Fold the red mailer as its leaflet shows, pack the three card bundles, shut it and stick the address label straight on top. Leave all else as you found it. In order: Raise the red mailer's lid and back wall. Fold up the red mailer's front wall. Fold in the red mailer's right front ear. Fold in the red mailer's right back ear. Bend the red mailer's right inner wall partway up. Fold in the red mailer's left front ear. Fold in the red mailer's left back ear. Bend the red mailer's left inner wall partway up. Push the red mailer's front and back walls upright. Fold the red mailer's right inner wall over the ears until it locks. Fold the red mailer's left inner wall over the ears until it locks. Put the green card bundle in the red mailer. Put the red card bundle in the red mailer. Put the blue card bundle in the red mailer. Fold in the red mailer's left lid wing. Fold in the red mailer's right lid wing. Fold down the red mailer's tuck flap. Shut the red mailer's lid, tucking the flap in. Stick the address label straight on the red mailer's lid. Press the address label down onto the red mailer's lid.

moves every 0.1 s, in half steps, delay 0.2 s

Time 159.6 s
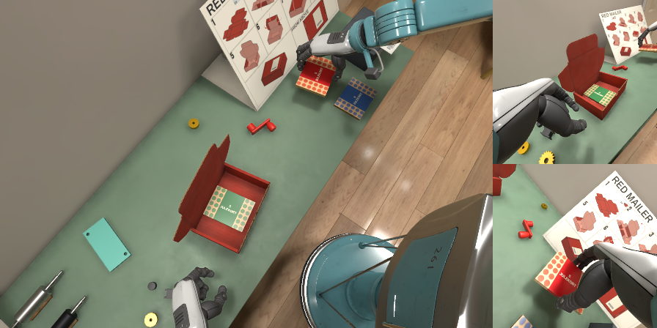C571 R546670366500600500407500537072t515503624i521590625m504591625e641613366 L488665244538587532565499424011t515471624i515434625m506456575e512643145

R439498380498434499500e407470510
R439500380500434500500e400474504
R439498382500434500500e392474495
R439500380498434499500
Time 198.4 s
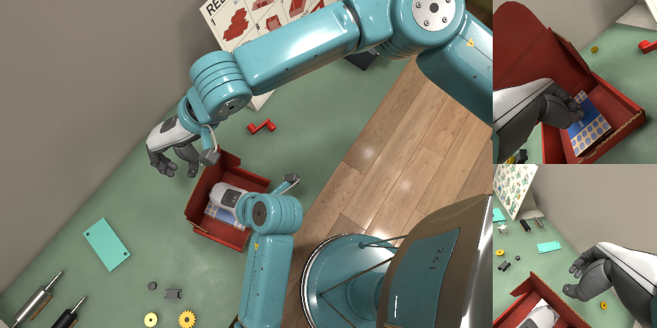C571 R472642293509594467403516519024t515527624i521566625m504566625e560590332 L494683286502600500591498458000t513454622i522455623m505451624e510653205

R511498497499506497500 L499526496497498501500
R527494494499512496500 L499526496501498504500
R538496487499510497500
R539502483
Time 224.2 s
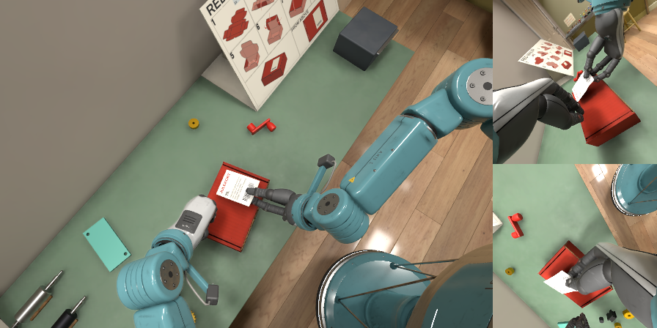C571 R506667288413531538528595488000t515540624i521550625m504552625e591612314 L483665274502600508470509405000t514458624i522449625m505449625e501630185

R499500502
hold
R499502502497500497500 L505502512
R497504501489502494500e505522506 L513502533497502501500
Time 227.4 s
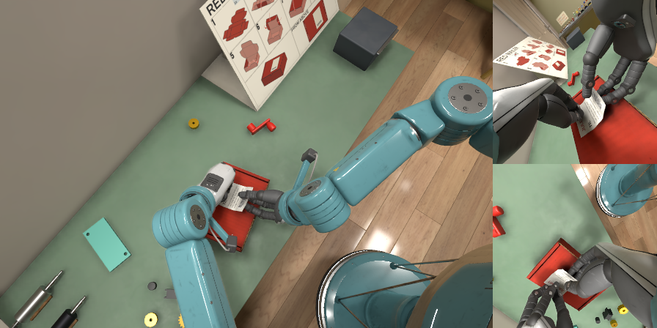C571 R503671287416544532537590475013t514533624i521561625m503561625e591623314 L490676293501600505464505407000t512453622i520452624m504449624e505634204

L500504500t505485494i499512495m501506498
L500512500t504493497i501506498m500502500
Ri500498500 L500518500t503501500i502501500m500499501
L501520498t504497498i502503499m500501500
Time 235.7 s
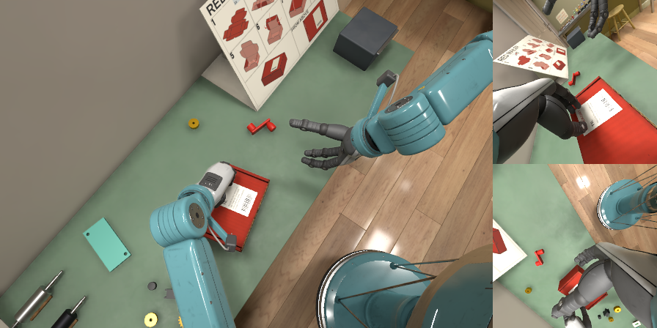C571 R531648311416544532537589474096t515490624i521604624m504605625e618611339 L490674292501600503465503406028t514475624i522432626m504432625e505633204

L500518500
L499516497t501499500
L499504497
L501492498t501499500
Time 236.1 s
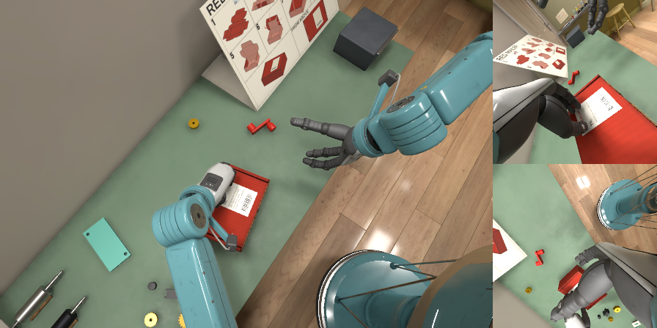C571 R531648311416543532537590475096t515488623i521606624m504606625e618611339 L490676292501600503465503406029t514476624i522432626m504432625e506634204

L512484495
L524480491e491494476
L531492487e491498470
L532504485
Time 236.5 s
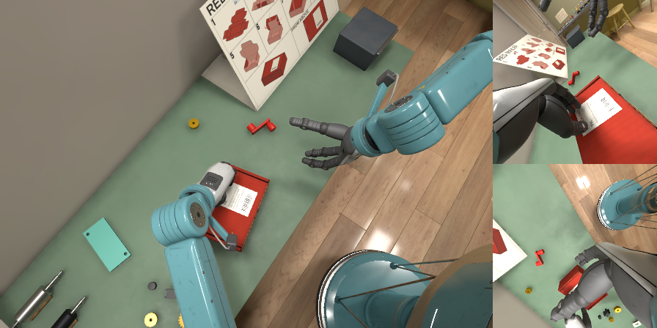C571 R531648311416544532537589474096t515488623i521606624m504606625e618611339 L490674292501600503465503406028t515475624i522432626m504432625e505634204

L524514491
L512518495
L503522499
L498520499
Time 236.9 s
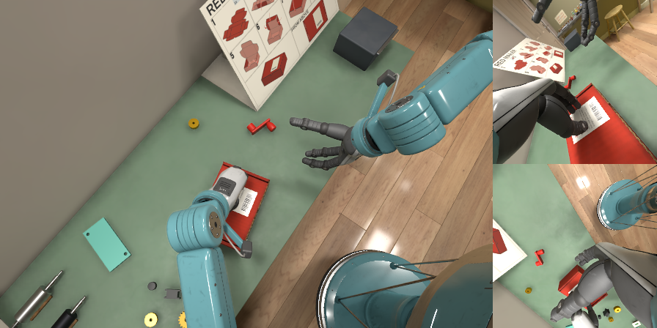C571 R531648311416544532537589475096t515488623i521606624m504606625e618611339 L497674289501600503465503406028t516475624i522432626m504432625e504634198

L500516500t499500500
L500514500
L500502500
L500488500
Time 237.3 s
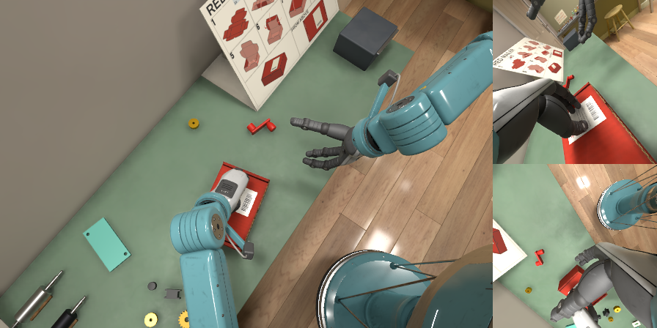C571 R531648311416543532537590475096t515488623i521606624m504606625e618611339 L497676289501600503466503406028t516474624i522432626m504432625e504635198

L509480497
L521480492
L530492486
L531504487
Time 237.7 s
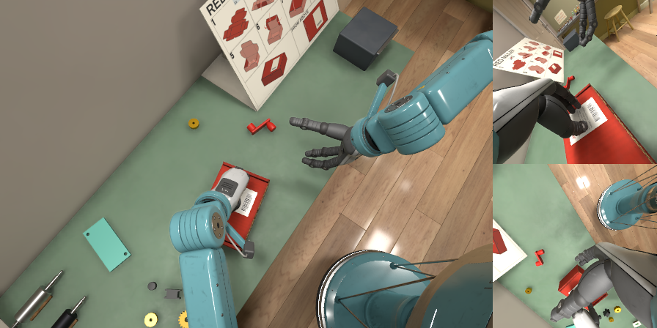C571 R531648311416544532537589474096t515488623i521606624m504606625e618611339 L498674289501600503465503406028t515475624i522432626m504432625e504634198

L521514492
L509520497
L503522499
L500520500
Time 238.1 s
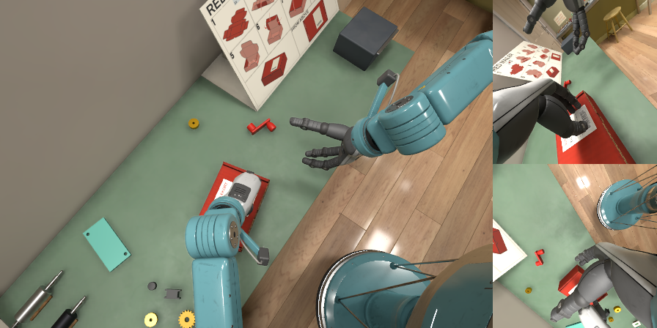C571 R531648311416544532537589475096t515488623i521606624m504606625e618611339 L503674287501600503465503406028t515475624i522432626m504432625e503636194

L498514499
L500512500
L500498500
L500484500
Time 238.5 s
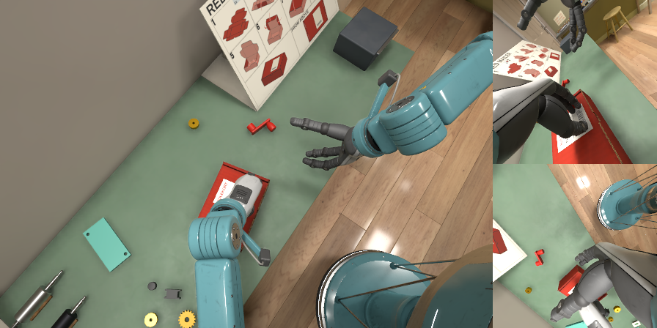C571 R531648311416543532537590475096t515488623i521606624m504606625e618611339 L504676286501600503466503406028t515474624i522432626m504432625e504637194

L499480502
L500488500
hold
hold
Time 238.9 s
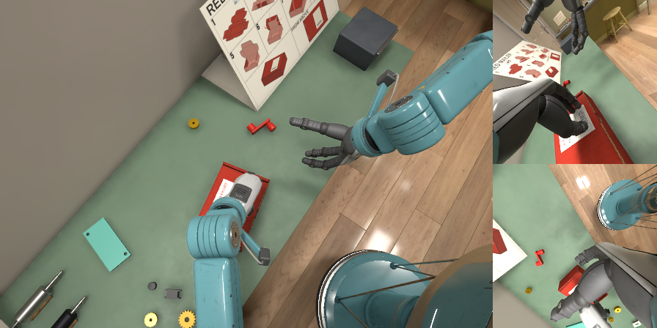C571 R531648311416544532537589475096t515488623i521606624m504606625e618611339 L504674286501600503465503406028t515475624i522432626m504432625e503636194

hold
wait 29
R508500515 L498478499t500501500i499499499m500499500
R516500528 L494456492501496498500t500507500i499493499m500493500
R522500536e534496517 L482442465504484499500t500513500i500487500m500487500e487472454
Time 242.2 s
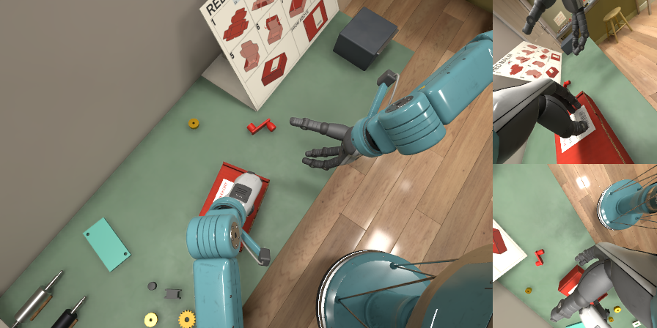C571 R531648311416544532537589475096t515488623i521606624m504606625e618611339 L504674286501600503465503406028t515475624i522432626m504432625e503636194

R522500536 L469442432508470501500t500517500i500483500m500483500e486472412
R522500536 L459454403511458499500t500518500i500482500m500482500e492476378
R522500536 L457468392511452497500t500519500i500482500m500482500e505482363
R520500536 L457474392511452497500t501516500i500484500m500482500
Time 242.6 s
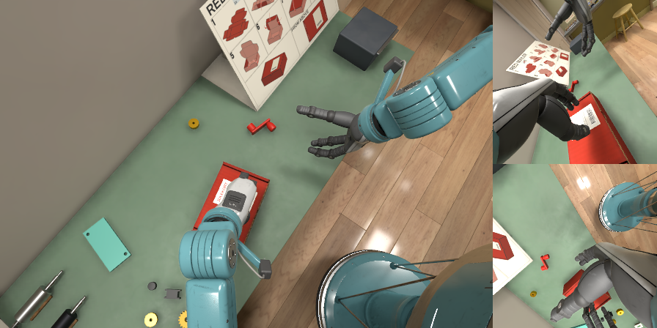C571 R535648318416543532537590475096t515488623i521606624m504606625e624611342 L500663279500600506476506403050t515485624i521420626m504420625e501631184

R518500531 L460474399511456499500t500516499i500489500m500485500
R511500518 L470480421508466501500i500492499
R504500508 L479488447504476499500
L488496473503488499500i500497499
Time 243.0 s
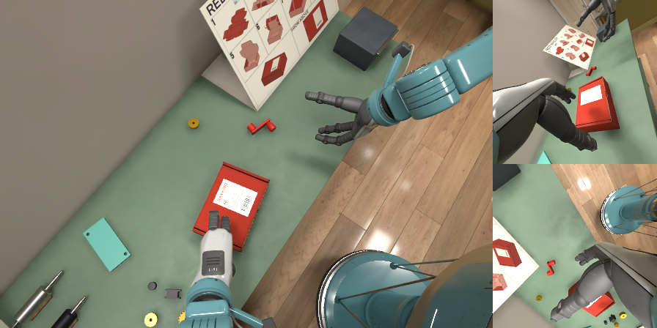C571 R539648325416544532537590475096t515488623i521606624m504606625e631612345 L491656257498599515511515402093t515507624i521398625m504398626e504626157

Lt500501500
hold
hold
hold
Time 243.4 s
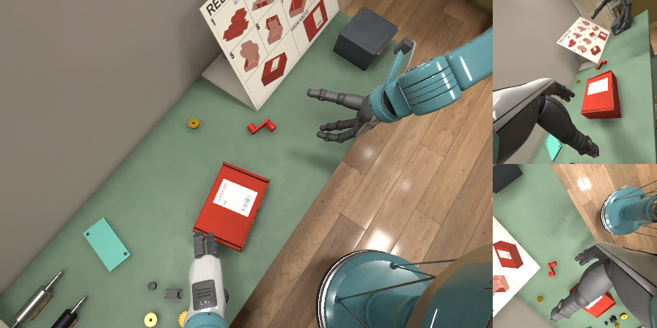C571 R540648326416544532537589474096t515488623i521606624m504606625e632612345 L488655250496598517522518404096t515512623i521394624m504394626e507624148

hold
hold
hold
hold
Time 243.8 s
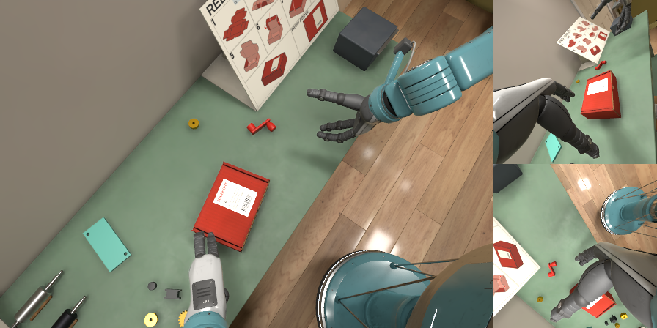C571 R540648326416544532537589475096t515488623i521606624m504606625e632612345 L488655250496598517521518404096t515512623i521394624m504394626e507624149

hold
hold
hold
hold
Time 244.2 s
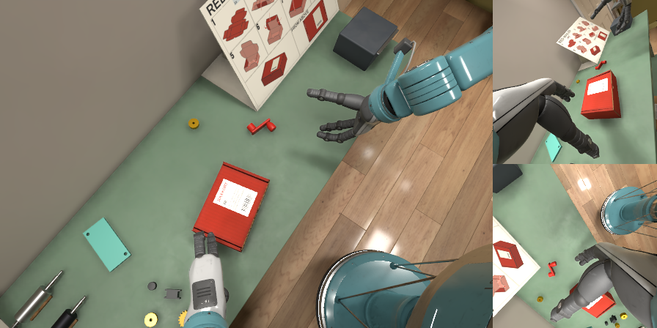C571 R540648326416544532537589475096t515488623i521606624m504606625e632612345 L488655250496598517521517404096t515512623i521394624m504394626e507624149

hold
hold
hold
hold
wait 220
done
